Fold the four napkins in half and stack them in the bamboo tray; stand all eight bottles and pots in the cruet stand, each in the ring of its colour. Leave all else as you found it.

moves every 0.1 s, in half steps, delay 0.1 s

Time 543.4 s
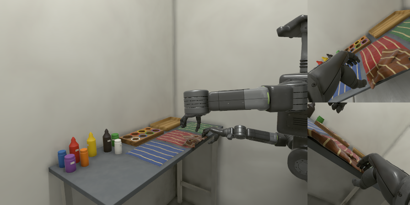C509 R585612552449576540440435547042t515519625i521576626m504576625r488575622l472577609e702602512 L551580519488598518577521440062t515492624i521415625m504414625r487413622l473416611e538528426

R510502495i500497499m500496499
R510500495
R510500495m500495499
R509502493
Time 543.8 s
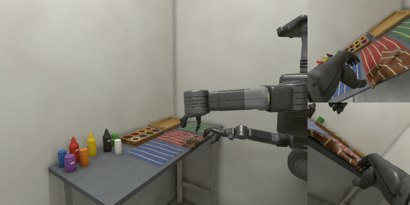C509 R587612551449576540440435547040t515519625i521574625m504574625r488575622l472577609e704602511 L551580519488598518577521440062t515492624i521415625m504414625r487413622l473416611e538528426

R509502493
R509502493e510498503
R508502495i501499500
hold
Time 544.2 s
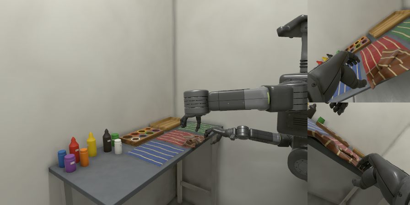C509 R588612550449576540440435547040t515519625i521574625m504574625r488575622l472577609e706602511 L551580519488598518577521440062t515492624i521415625m504414625r487413622l473416611e538528426

hold
Rm500496500
hold
L500500500500500502500t500499500i500501500r500502500
R502500500i499499500 L502504500503502506500m500501500l499497499
R504498502498496500500 L504508500507502511500t500497500i500503500m500503500l499496499
R504494502498494500500 L506516499511504515500t500496500m500501500r500503500l499499499
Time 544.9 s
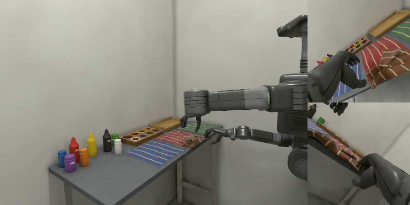C509 R588612550449576539439435546039t515519625i521573625m504574626r488575622l472577609e706602512 L551581519485597520576525440060t515491624i521416625m504415625r487415622l473416611e538529426

R504490504500492500500i500501500m500497499 L506524499514506521500t501489500i500506501m500503500r500505500l499502499
R502488502500492500500 L508530497516506523500t500497500i500503500m500504500l500499499
R502488502500492500500m500501500 L510532497518506526500t500492500i500505500r500504500l500503498
R502488502500492500500m500503500 L510534497518506524500t499500500i500502500m500502500l500497499
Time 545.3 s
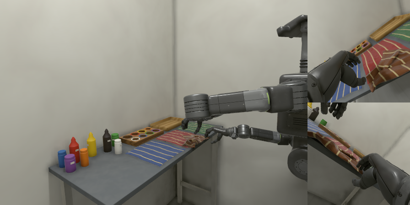C509 R589611551447576537437436544038t515519625i521574625m504571625r488575622l472577609e708600517 L551586519474592529570539440049t515484624i521421625m504419625r487420622l473417610e539535425

R502486504500492500500 L510538495518508526500t500498500i500504500m500505500r500504500l500503499e508538503
R500486504500492500500m500502500 L510540495518508526500t500497500m500502500l500504500e508536503
R498488502500492500500 L510542495516506523500t501489498i500506499m500503499r500503500l500506500
R498490504500492500500 L510542495512504519500t500499500i500501500m500503500l500502500
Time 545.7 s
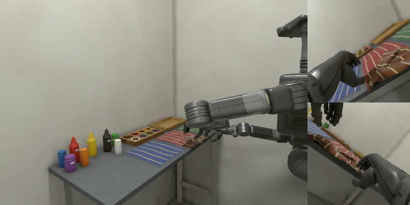C509 R588608551445577534435436540040t515519625i521574625m504574625r488575622l472577609e709598522 L553594518459581542558558443039t515478624i521426625m504423625r487424622l473421609e540543426

R495490506 L511544493509504513500t500495499i500503500m500503500l500502500
R491490507 L513542491505502506500t499505501i500499501
R489492507 L511538491
R489492507 L509530491e507516507
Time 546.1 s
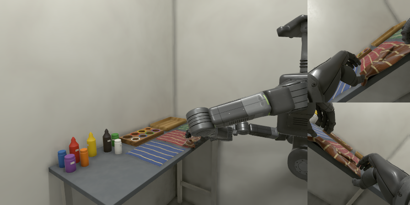C509 R587607552444577532434436538040t515519625i521574625m504574625r488575622l472577609e708597525 L555601517455577546554564445037t515478624i521427625m504426625r487425622l473423609e542550426

R491496507 L507526493
R496508504 L504526496
R500520502 L504532498
R502526500 L502530500
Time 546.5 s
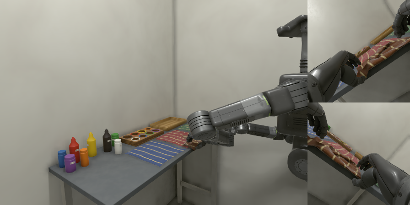C509 R586608553444577532434436538040t515519625i521574625m504574625r488575622l472577609e707597524 L556608516455577546554564445040t515480624i521426626m504426625r487425622l473423609e544553427

R502522498 L500524500
R500516498 L500516500
R500510498 L500512498
R502506498 L502506496
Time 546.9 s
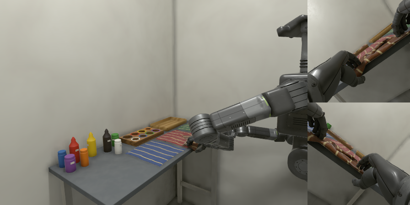C509 R586612553444577532434436538040t515519625i521574625m504574625r488575622l472577609e707598522 L556612516455577546554564445040t515481624i521426626m504426625r487425622l473423609e545555427

R506502497 L505502494
R508502495 L509502493
R509502493 L511500493i500501499e500500504
R509500493m500498500 L511500491e500500504
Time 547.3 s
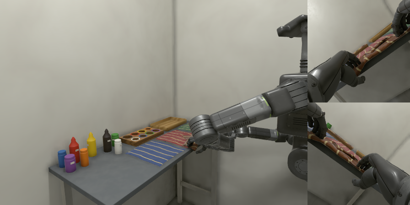C509 R587612553444576532434435538041t515519625i521575625m504576625r488575622l472577609e708598521 L557612515455577546554564445041t515481624i521425626m504425625r487425622l473423609e545556427

R511500491 L511500491
R511500493i500498500 L511500493
R511500493m500497500 L511500493m500502500
R511500493 L511500493i500502500
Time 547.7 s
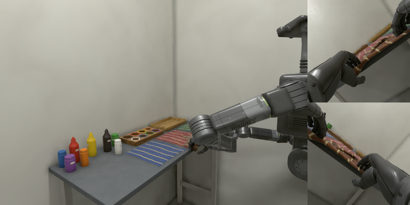C509 R589612551444576532434435538041t515519625i521575625m504576626r488575622l472577609e710599520 L559612514455577546554564445041t515481624i521425625m504424625r487425622l473423609e545556427

R511500491i500498500 L511500491
R511500493 L511500491
R509500493 L511500491m500503500
R511500493m500496499 L511500491
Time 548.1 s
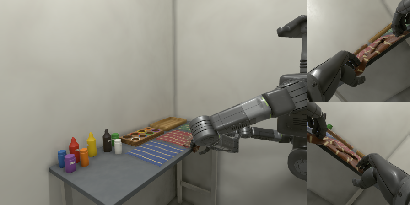C509 R590612550444576532434435538040t515519625i521574625m504575626r488575622l472577609e712599519 L561612512455577546554564445040t515481624i521426625m504424626r487425622l473423609e545557427

R511500493 L511500493i500499500
R511498493i500501500m500501500 L511496493m500500499
R509498493 L511496493m500499500
R509498493 L511498493m500498500
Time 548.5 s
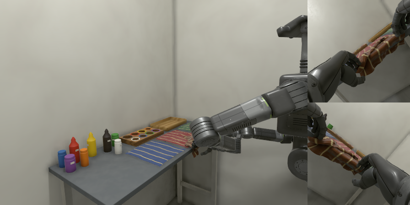C509 R593613548444576532434436538039t515519625i521574625m504573625r488575622l472577609e714599518 L563612511455577546554564445039t515481624i521426625m504427625r487425622l473423609e546558426

R509498493m500501500 L509500493
R511498493 L511498491e502498502
R511498493 L511498491
R511498493 L511498493
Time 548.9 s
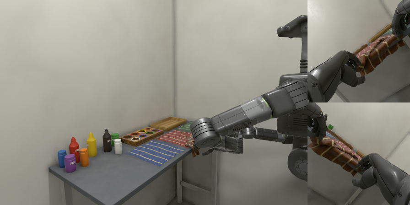C509 R594612547444576532434436538040t515519625i521574625m504574625r488575622l472577609e716598516 L565612509455577546554564445040t515481624i521426625m504425625r487425622l473423609e546558426

R509500493 L511500493
R509500493 L511500493
R509498493 L511498493
L506498495
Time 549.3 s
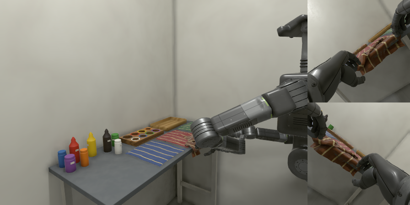C509 R596613546444576532434436538040t515519625i521574625m504574625r488575622l472577609e718598515 L567612508455577546554564445040t515481624i521426625m504425625r487425622l473423609e546559426

hold
hold
R500500500
hold
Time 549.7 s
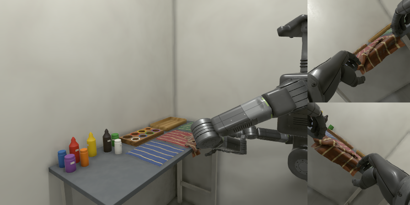C509 R596612545444576532434436538040t515519625i521574625m504574625r488575622l472577609e718598515 L567612507455577546554564445040t515481624i521426625m504425625r487425622l473423609e546559426

hold
hold
R498500500 L498500502
Re501498510
